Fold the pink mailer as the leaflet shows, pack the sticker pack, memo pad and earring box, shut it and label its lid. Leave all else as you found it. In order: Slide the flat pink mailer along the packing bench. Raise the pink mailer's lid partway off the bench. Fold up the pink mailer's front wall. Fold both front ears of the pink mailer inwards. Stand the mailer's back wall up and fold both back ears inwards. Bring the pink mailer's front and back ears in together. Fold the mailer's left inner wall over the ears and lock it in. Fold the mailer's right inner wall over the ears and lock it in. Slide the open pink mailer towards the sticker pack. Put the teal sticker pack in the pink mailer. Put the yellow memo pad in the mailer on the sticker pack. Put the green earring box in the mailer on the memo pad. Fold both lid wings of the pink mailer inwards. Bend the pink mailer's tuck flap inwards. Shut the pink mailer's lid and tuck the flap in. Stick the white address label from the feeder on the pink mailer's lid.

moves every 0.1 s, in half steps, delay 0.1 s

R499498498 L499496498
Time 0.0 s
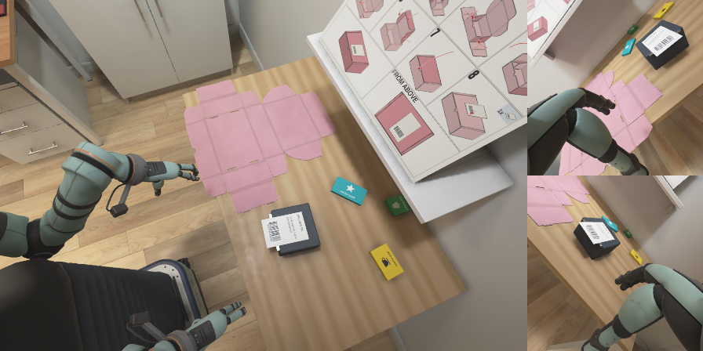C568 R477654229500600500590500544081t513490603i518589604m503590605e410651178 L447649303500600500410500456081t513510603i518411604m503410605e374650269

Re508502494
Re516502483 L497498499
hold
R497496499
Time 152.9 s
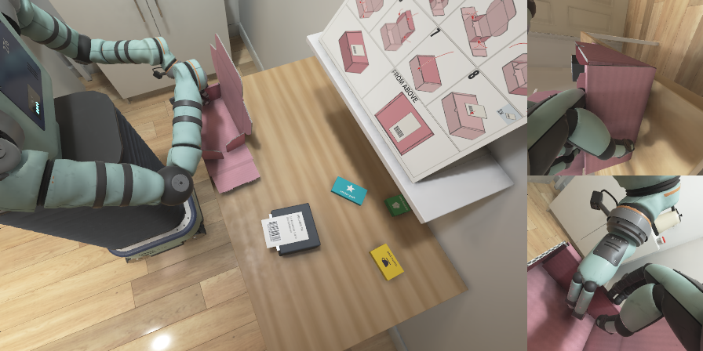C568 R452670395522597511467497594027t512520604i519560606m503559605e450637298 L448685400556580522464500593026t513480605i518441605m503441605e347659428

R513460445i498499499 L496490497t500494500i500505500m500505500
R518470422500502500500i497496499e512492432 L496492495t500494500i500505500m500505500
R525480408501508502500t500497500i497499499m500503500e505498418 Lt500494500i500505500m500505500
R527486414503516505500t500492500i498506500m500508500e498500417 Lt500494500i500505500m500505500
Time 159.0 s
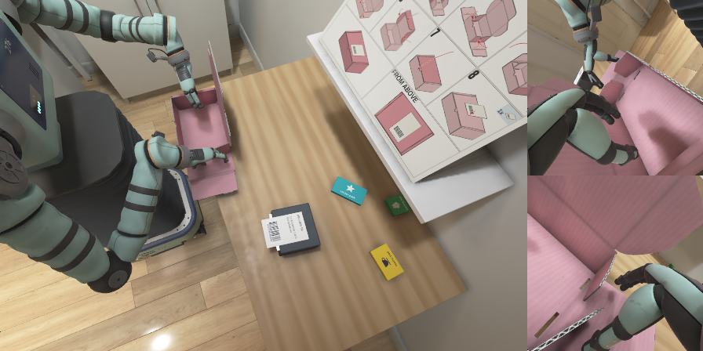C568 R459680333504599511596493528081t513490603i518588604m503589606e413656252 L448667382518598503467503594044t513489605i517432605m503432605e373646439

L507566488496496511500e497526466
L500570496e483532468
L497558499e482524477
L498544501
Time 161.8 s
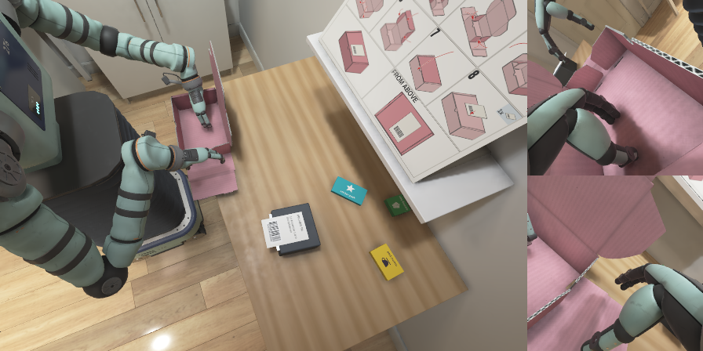C568 R458670328504599512596493528081t513489603i518589604m503590605e412656250 L449688379510599503464501593046t512490604i517432605m503432605e373652430

hold
Li501500500
hold
R501498502 Lt503498500i501501500
R504498503
Lt502497501
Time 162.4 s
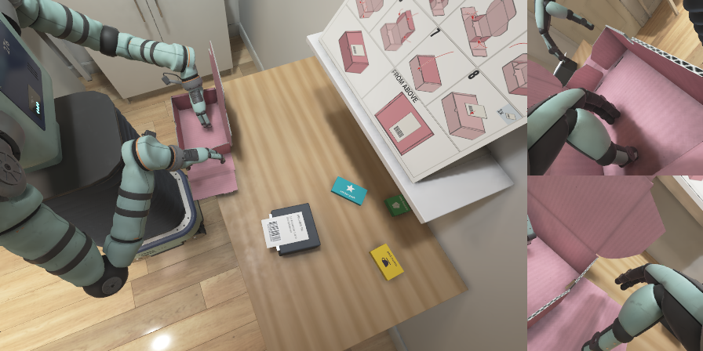C568 R458670328504599511596493528081t512489603i518589604m503590605e412656250 L449688379511599503464501593046t513490604i518431605m503432605e373652430

Lt502497501
hold
hold
Li499501501
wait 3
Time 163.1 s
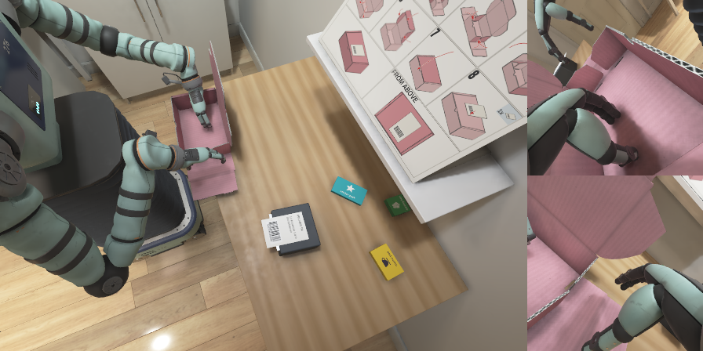C568 R458670328504599511596493528081t512489603i518589604m503590605e412656250 L449688379511599502464502593045t512490605i518432606m503432605e373652430

hold
hold
Lt503497500i500500499
hold
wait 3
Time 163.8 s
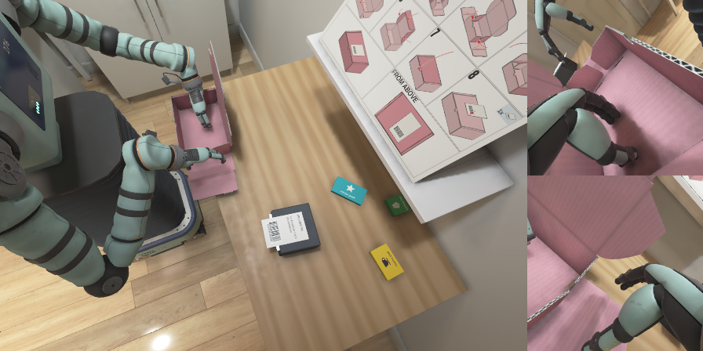C568 R458670328504599511596493528081t512489603i518589604m503590605e412656250 L449688379510599503464501593045t513490604i518432605m503432605e373652430

Lt503497501
hold
hold
hold
hold
hold
hold
Lt503497500
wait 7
Li500500501
hold
hold
Li500499500
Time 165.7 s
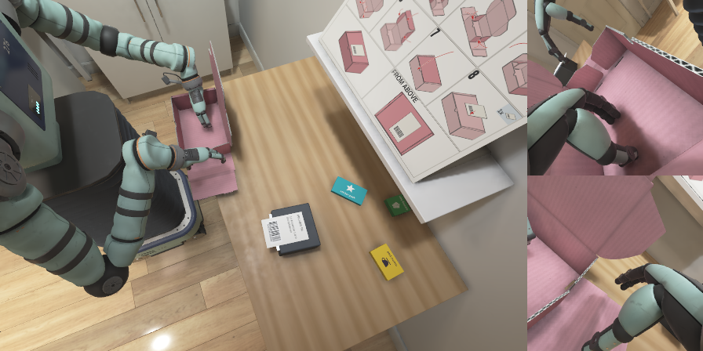C568 R458670328504599511596493528081t512489603i518589604m503590605e412656250 L449688379511599502464502593045t513490604i518432606m503432605e373652430

Re484510512
Re456528532
Re437536548
Re432536557
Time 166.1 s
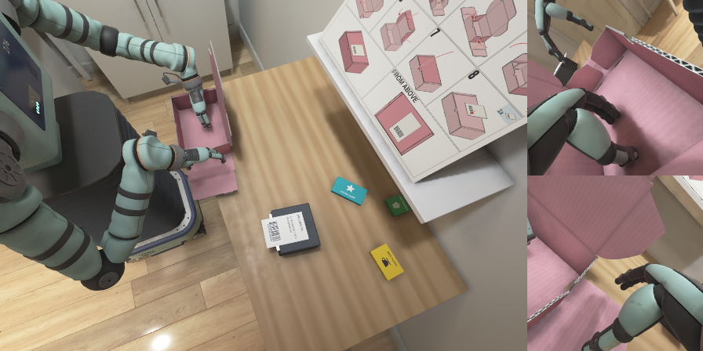C568 R458670328504599512596493528081t512489603i518589604m503590605e408658254 L449688379511599502464502593045t513490604i518432605m503432605e373652430

Re435530562
Re441522562 Li500499500
hold
hold
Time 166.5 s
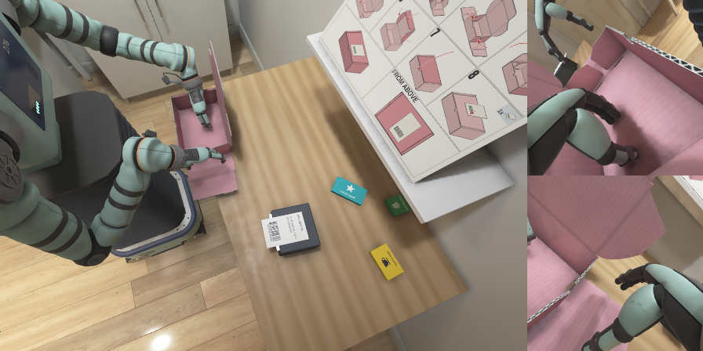C568 R458670328504599512596493528081t512489603i518589604m503590605e393665267 L449688380511599502464502593045t513489604i518432605m503432605e373652430

R500500500e495502507
Re495502507
hold
hold
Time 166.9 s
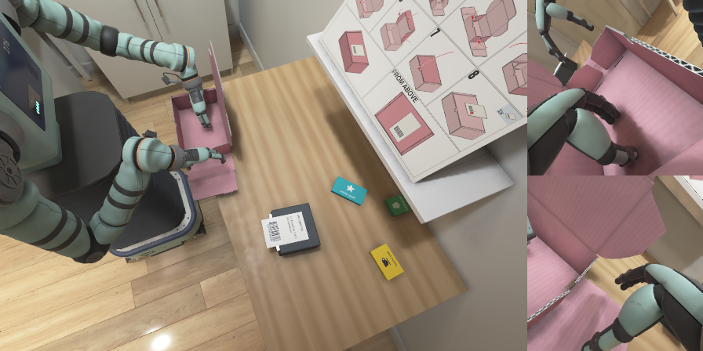C568 R458670328504599511596493528081t512489603i518589604m503590605e392666269 L449688380511599502464501593045t513489604i518432605m503432605e373652430

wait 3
R482502477510476497500t500507501i500495501m500497500
R465506455519450493500t500513501i500488501m500492500
R461506446522440490500t500510501i500485501m500488500
R462506447524440491500t500508500i500493500m500488500
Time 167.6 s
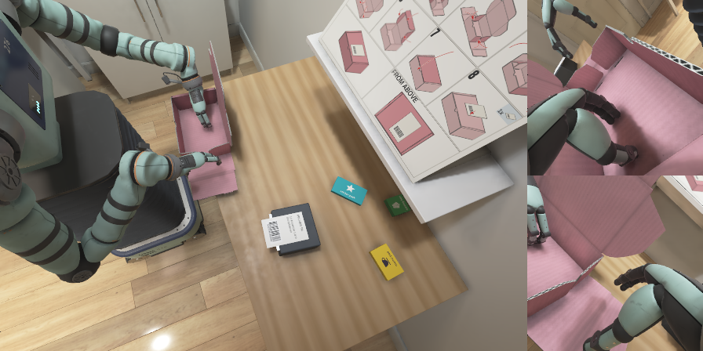C568 R454671323504598519589488544078t513495604i518584605m503587605e389661252 L449688380511599502464501593045t513489604i518431605m503432605e373652430

R464506453524440491500t500505500i500495500m500495500 Lt503498501
R466506456523440491500m500495500
R471506458523444491500t500506500i499495500m500499500e548370406
R476508458520452490500t500501500i500499500m500497500e534406446
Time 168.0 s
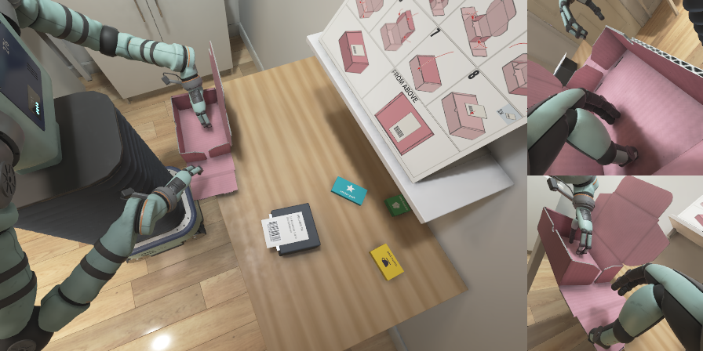C568 R446673313498593536559472576060t513504604i518574605m503577605e390636222 L449688379511599503464501593045t513490605i518432605m503432605e373652430

R480514463517462485500e486474485
R480520472516472477500e443526512
R479528479515488466500i500501500e412548529
R480538485511504459500 Lt503497500
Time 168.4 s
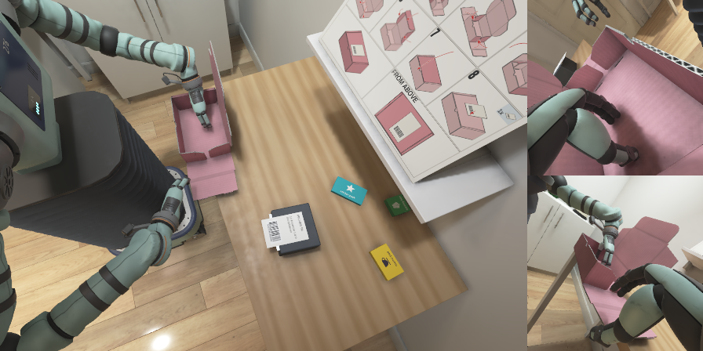C568 R441676305497588547530456585056t513505604i518573605m503574605e388628216 L449688379510599503464501593045t513490605i518432605m503432605e373652430

R482546491509518454500
R484552494510530451500
R487554495509534449500 Lt503496500
R488554497508534447500e401546645
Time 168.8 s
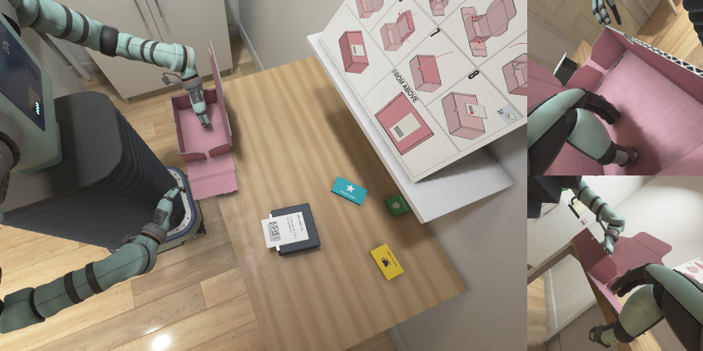C568 R438686303532578553522439577057t513505604i518573605m503574605e359642233 L449688379511599503464501593046t513490605i518432605m503432605e373652430

R490556498508534447500e436538644
R495556498507534450500e471536634
R508552503506528462500e507532592 Li501501500
R520548506503520474500e532530544
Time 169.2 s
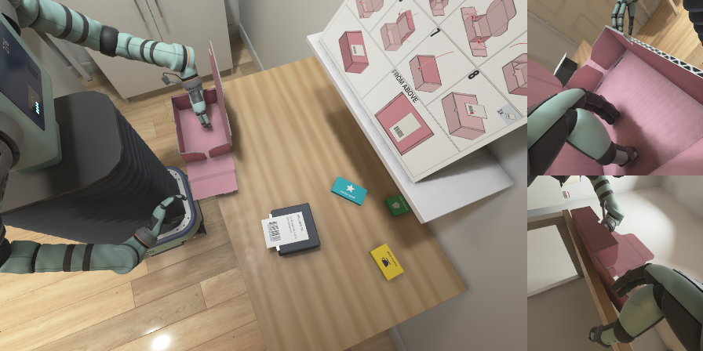C568 R437698301572553544514427567057t513505604i518573605m503574605e344651264 L449688380511599503464501593045t512489604i517431605m503432605e373652430

R518530505500510487500e527518516
Lt503498501
hold
Li500501500
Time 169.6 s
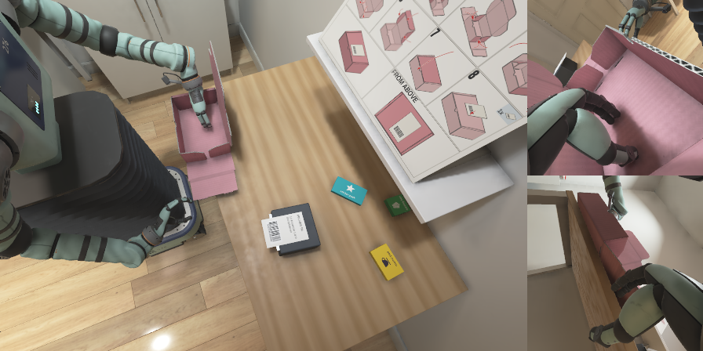C568 R440705302582543538510424564057t513505604i518573605m503574605e349655270 L449688379511599503464501593045t513489604i518431605m503432605e373652430

R503498501 Li500501500
R520500506
R541500511
R551498513
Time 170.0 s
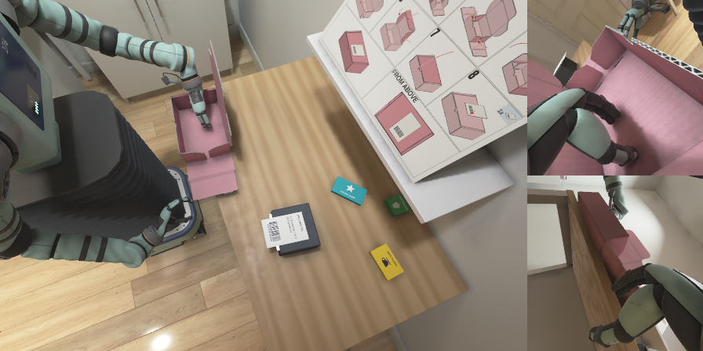C568 R441705302582543538510424564057t513505604i518573605m503574605e350656270 L449688379511599503464501593045t512489605i518432605m503432605e373652430

R550494512
R536480510500496500500
R521466508502494499500
R512456506502494499500e497496475 Lt504497500
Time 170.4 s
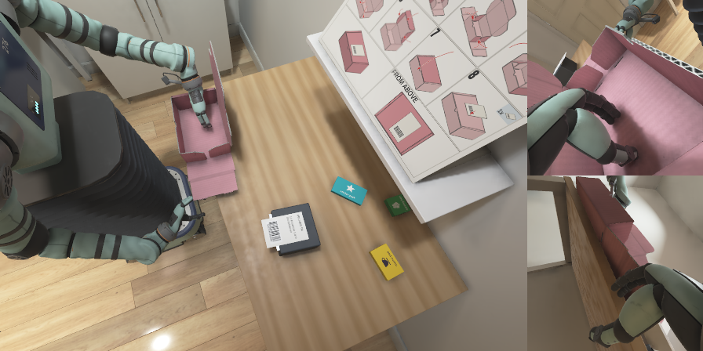C568 R451703305581543539509424564057t513505604i518573605m503574605e357659270 L449688379510599503464501593045t512489605i518432605m503432605e373652430

R504448505503492496500 Li499501500
R503446505503490496500
R502448508503488496500
R502450517504486494500
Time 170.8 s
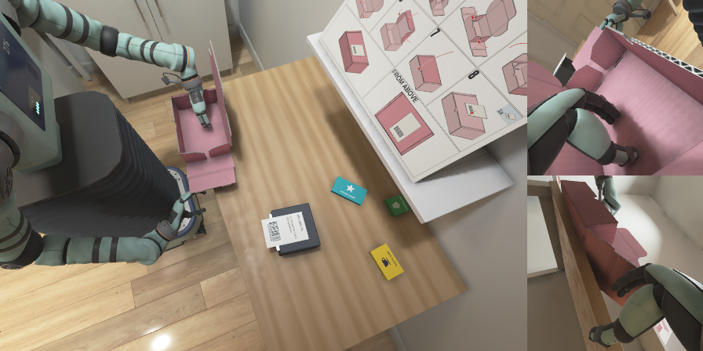C568 R453692306579541545504423564057t513505604i518573605m503574605e356658264 L449688379511599503464501593045t512490604i518432605m503432605e373652430

R502454523505482493500
R502456528505480493500
R501456530505480493500
R500458533503482496500e523498474
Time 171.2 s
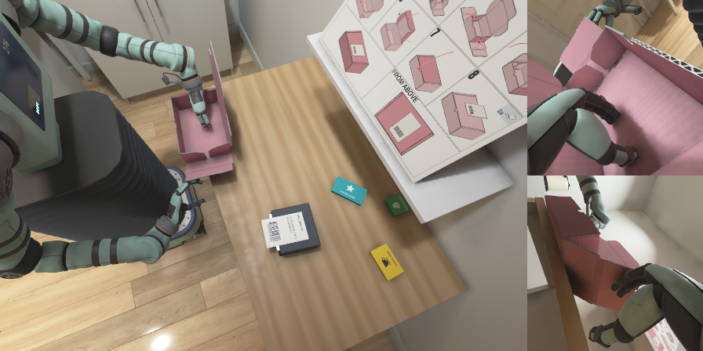C568 R453682311575536556492421561056t513505604i518573605m503573605e358657260 L449688379511599503464501593045t512490604i517432605m503432605e373652430

R498462538500482500500t500503500i500498500m500498500
R496466542495484504500t500505500i500497500m500499500
R495470545493486508500t500510500i500495500m500497500
R494472547494486510500t500501500i500499500m500498500
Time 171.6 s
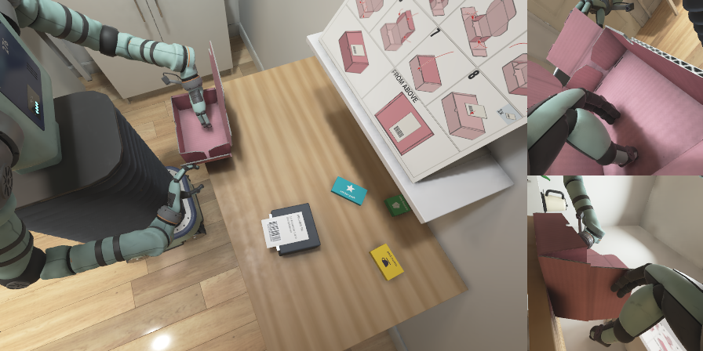C568 R452674319567536565484421560053t513507604i518571605m503572605e363657254 L449688379511599503464501593045t512490604i517432605m503432605e373652430

R494476547494486510500i500501500
R495482545493486508500i500503500 Li501500500
R496488542493488508500i500503500
R497494539493490508500i500503500
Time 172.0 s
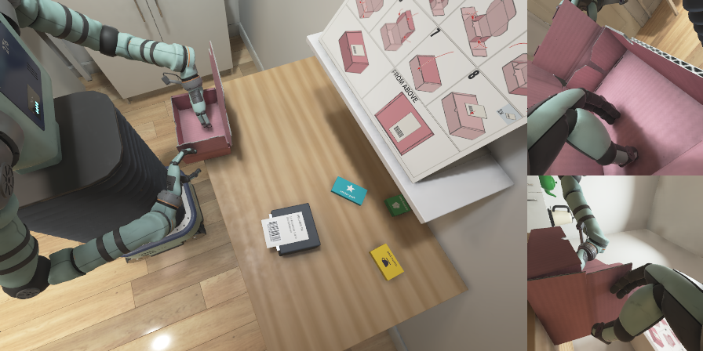C568 R450669329557544570483423562049t513509604i518569605m503571605e369657249 L449688379511599503464501593045t513490604i517432605m503432605e373652430

R496496538494490505500i500503500 Lt504497500
R497496526495492504500
Ri500504501
Ri501505501 Li500500501
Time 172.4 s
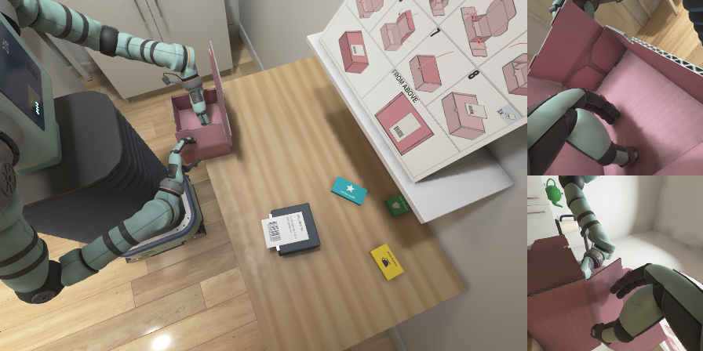C568 R449669337550550571483425564049t513508604i517568605m503571605e377657247 L449688379511599503464501593045t513490604i518432605m503432605e373652430

hold
Ri501505500 Lt504496501
Li500499500
R499500503500502500500i501505500e503500496
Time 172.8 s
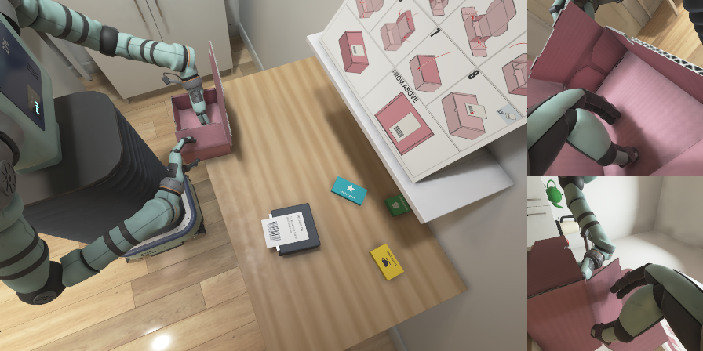C568 R449669337549550571482425564050t513508604i517570606m503571605e377657247 L449688379511599502465502593045t513490604i518433606m503432605e373652430

R494502512496518506500e479498501
R487506519493540512500t500498500i502506499m500502500e452496512
R480506523492548515500i502505499e440498522
R480502523495546513500m500502500e407504574
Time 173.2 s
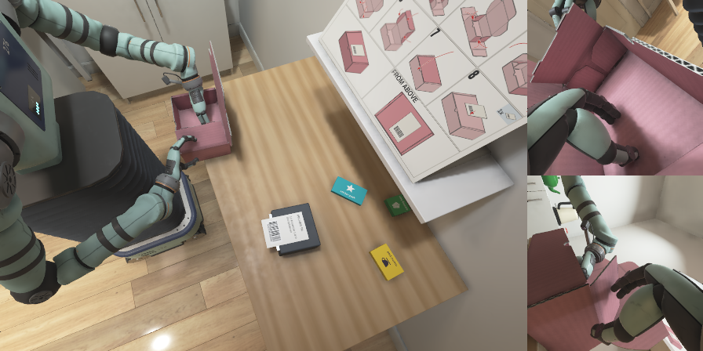C568 R448670338557554562496427568052t513508604i517573606m503571605e372656247 L449688379511599503464501593045t513490605i518433605m503432605e373652430

R487500524494542512500 Lt504496500i500499500
R492508524485532511500i501501500
R499516521475514508500i501500500e443492612 Li500498500
R510518517464488504500i501499500e515514537 Lt504496500i500499500
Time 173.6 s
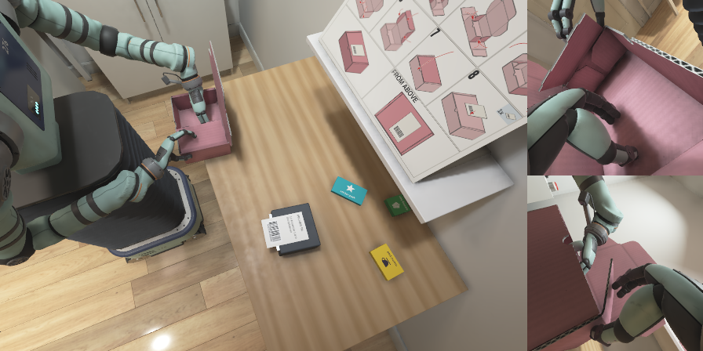C568 R445671343567563540523432569056t512506604i518577605m503573605e350656271 L449688380511599503464501593045t513489605i518432605m503432605e373652430

R519524516459470502500t503502501i500493501m500496500e569532482
R526526512458466500500i499493501e596536460
R528524507460468499500t502502501i499493501m500495500e606530453 Lt504497500
R526520503463474498500i499500500m499500500e605520452
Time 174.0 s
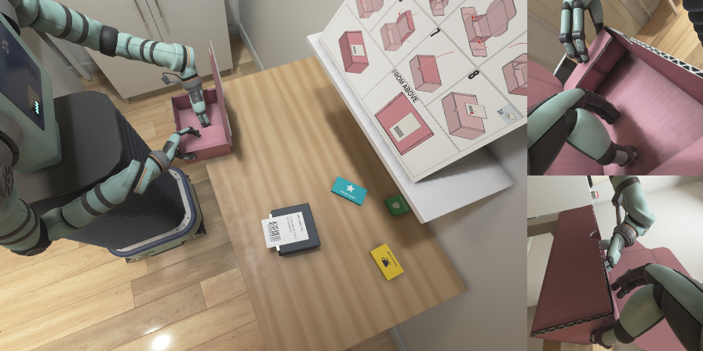C568 R448676346561573530511455588055t511504604i518573605m503570605e361661271 L449688380511599503464501593045t512489604i518431605m503432605e373652430

R523516502470478497500t501506500i500498500m500499500e594510460 Lt504497501
R522512500474482497500t501507500i500497500e574506478 Li501500500
R521512499479484497500t501507500e557502490 Li500501500
R517512498481486498500t500506500i500494500m500497500 Lt504498501
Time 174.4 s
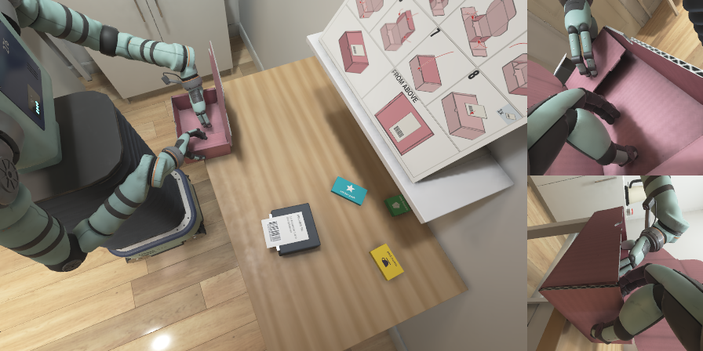C568 R453680346558578523493477597049t513509605i518572605m503568605e381664263 L449688380511599502464501593045t513489604i518431605m503432605e373652430

R517508498484488499500i500493500m500496500
R514508498488490497500t500504499i500493499m500496499 Lt504498500
R513506498490492498500t500504499i500493499m500496499 L499516503
R512504497490492498500t500504499i500493499m500496499
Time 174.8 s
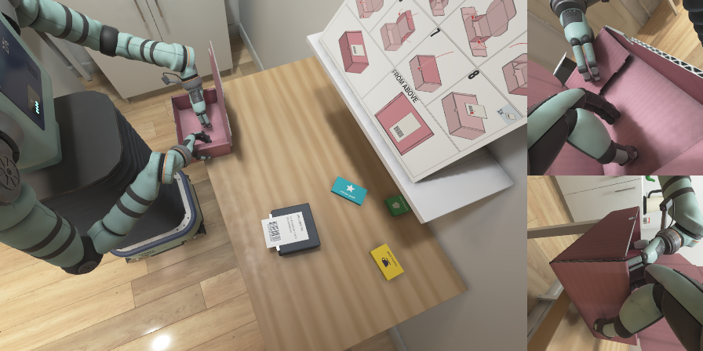C568 R456682345558579519483489598039t513515605i518568605m503565605e390664262 L449688380511599503464501593045t513489605i518432605m503432605e373652430

R512504497492494497500t500503500i500494500m500496500
R512504497493494499500t500503500
R512502497493492499500t500503500i500495500m500497500
R510504497493492499500t500505499i500494499m500496500
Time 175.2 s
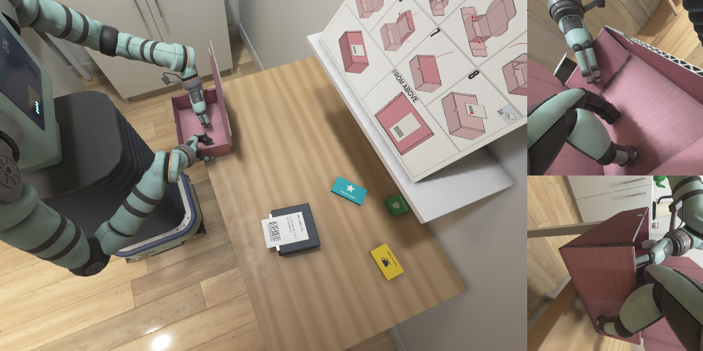C568 R458683345558580517478496597031t513519604i518564605m503561605e396663261 L449688380511599503464501593045t513489604i518432605m503432605e373652430

R508504498495494498500t500505499i500493499m500496500
R506500499497498499500t500506499i500493499m500496500
R504500498t500506499i499492499m500495499 Lt504499501
Rt500506499i499491499m500495499
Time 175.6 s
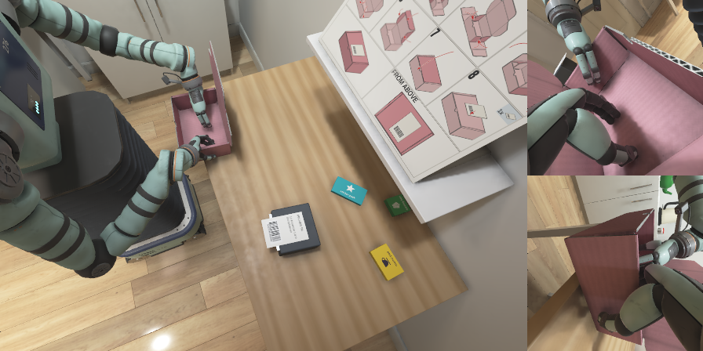C568 R460684345558580516473500596024t513524603i518561605m503559605e399663260 L449688380511599502464501593044t513489604i518431605m503432605e373652430

Rt500506499i499490499m500494499
Rt501506498
hold
R504500498t501509497i500489497m500494498
R504498498t501510497i500488497 Lt504500500
R504496498t501511497m500493498
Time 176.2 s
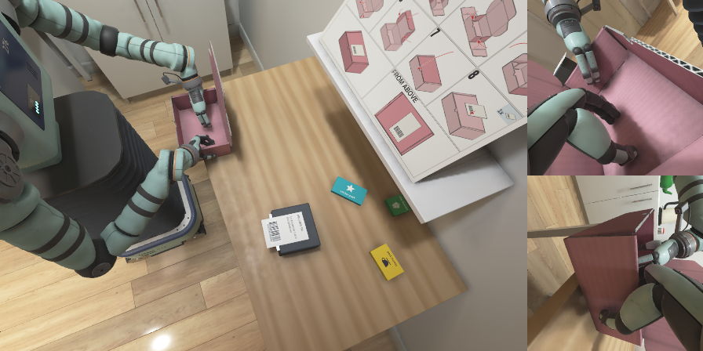C568 R460684345558580516473500596019t513527603i518559605m503557605e400663260 L449688380511599503464501593044t513489605i518432605m503432605e373652430

R504494498t501512496i499487497 Li500501500
R501492497t501513496 Lt504500501
R501492497t501514495i499486496m501493498
R502492499t501517494i499483495m501490497 Lt504500501
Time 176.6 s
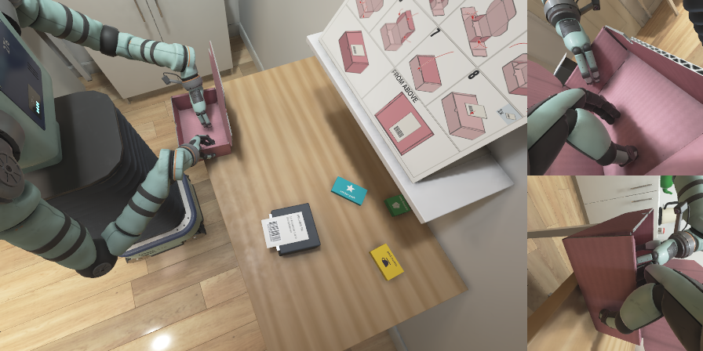C568 R460683345558580516473500596018t514528603i518559605m503557605e400663260 L449688380511599502464502593044t513489604i518432605m503432605e373652430

Ri499482495m501489497
Rt500518493 Lt503501501
R501492497t500520492i499482494m500489496
Rt501521491i499482494
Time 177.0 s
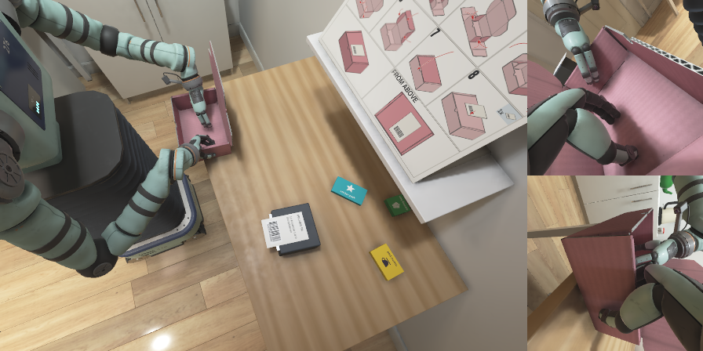C568 R460683345558580516473500596017t514528603i518558605m504556606e400663260 L449688380510599503464501593044t513489605i518432605m503432605e373652430

Ri499481493m500488495
Rt501522490
Rt501524489i500481493m500488495
Lt503501500
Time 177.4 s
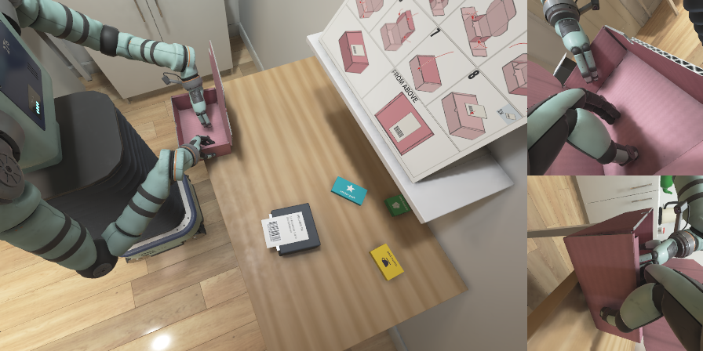C568 R460683344558580516473500596009t514531602i517552604m504552604e400662260 L449688379510599503464501593045t513490605i518433605m503432605e373652430

Rt501523489m500491497
Rt501523488m500492497
R497494504t501524488i498487495m500491497 Li500499500
Li500498500
R497496504 L496498502i500498501
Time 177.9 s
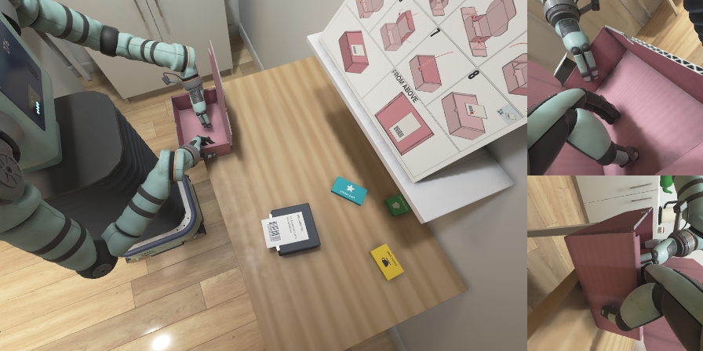C568 R460683344558580516474500596004t514532603i518548603m503549604e400662260 L450688379511599502464502593045t513490604i518433605m503432605e373652430

L497464499t503500501
R498498501 L505430487498502496500t500495500i500505500m500505500
R496498497t501519491i500490496m501492497 L514420464502504495500t498490500i500509500e541480498
Rt500516493i500491497m501493497 L522428443504504494500i500505499m500505500e554484479
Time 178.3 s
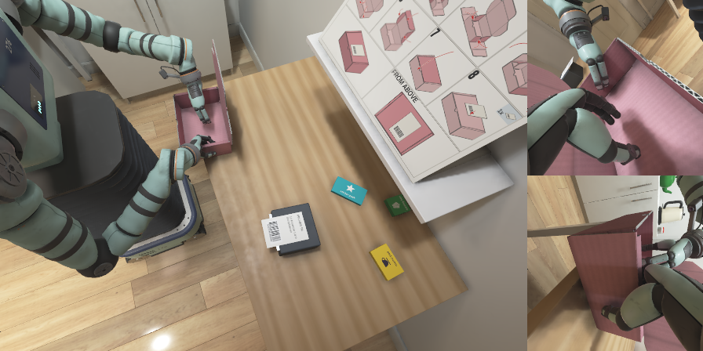C568 R461683345558580516474500596004t513533602i517549604m503549605e400663260 L451678378512599502465502594042t515488605i517434606m503434605e376650432

L527438427505506491500t498495500i500505500m500505500e560484467
L528452424504508489500t499500500i500501500m500502500e558484459
L525470428505508491500t500490497i500509498m500503499e549488454
L521488432505506491500t500498500i500502500m500501500
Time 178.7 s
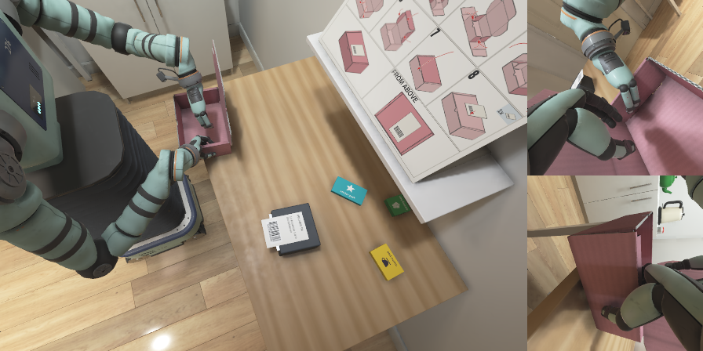C568 R460683344558580516474500596004t513532603i517549604m504549605e400662260 L457667362518598505470501595030t513482605i517440605m504439605e388646426

L518504436503504492500t500494499i500504500m500502500
L512510452501504493500t501489497i500507498m500505499e520496473
L502506477t500503500i500498500m500501500
hold
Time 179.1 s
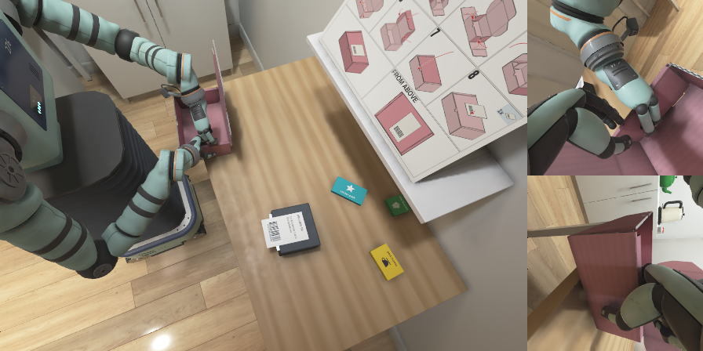C568 R460683344558580516474500596004t513532603i517549604m504549605e400663260 L461668350523597507473500596015t513472603i517447604m504443604e395645417

Lt499508502
L499498503500500500500
hold
hold
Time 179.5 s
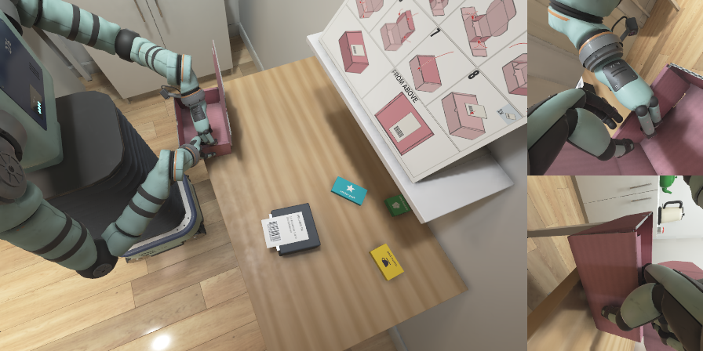C568 R460683344558580516474500596004t513532603i517549604m504549605e400663260 L461668350523597507473500596026t513480604i517441605m504441605e395645417

hold
hold
R496496500
hold
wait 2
